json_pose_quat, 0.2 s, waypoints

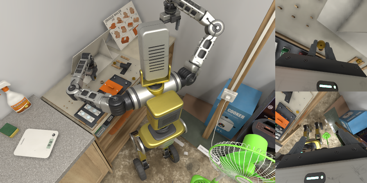R 317 -250 438, 0 0 -100, 0 -100 0, 110. L 531 260 73, 1 0 -100, 78 -63 1, 26. Base. Camera -504 320 1088, 58 -23 -78, -43 -90 -6
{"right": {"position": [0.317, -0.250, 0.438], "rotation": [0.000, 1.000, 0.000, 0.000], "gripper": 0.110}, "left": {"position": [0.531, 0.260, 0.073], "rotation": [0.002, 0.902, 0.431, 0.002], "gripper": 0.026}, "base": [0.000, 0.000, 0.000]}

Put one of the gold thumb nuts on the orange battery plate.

{"right": {"position": [0.316, -0.250, 0.438]}, "left": {"position": [0.489, 0.237, 0.108], "rotation": [0.002, 0.830, 0.557, 0.000], "gripper": 0.000}}
